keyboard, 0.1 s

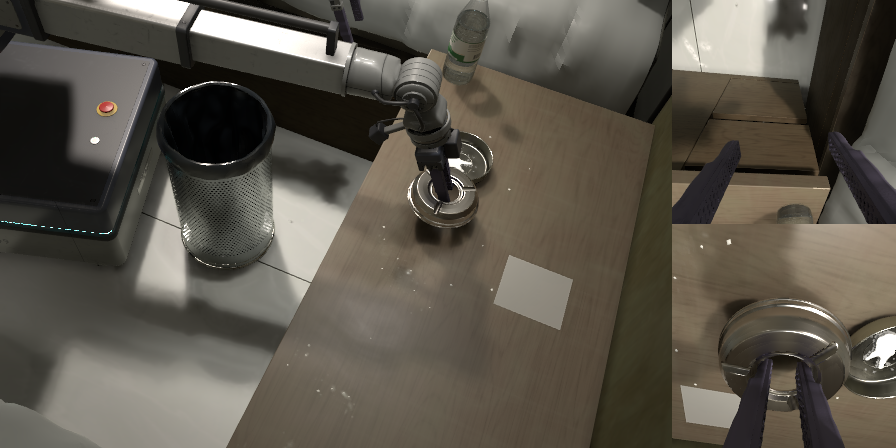R 250 893 664, 36 93 -9, 25 -1 97, 21. L 101 896 1063, 31 95 -7, 22 0 98, 80. Camera 1452, 6 83 55, 100 -7 0

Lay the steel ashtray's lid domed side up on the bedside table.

R> a9 s20 e1 z2
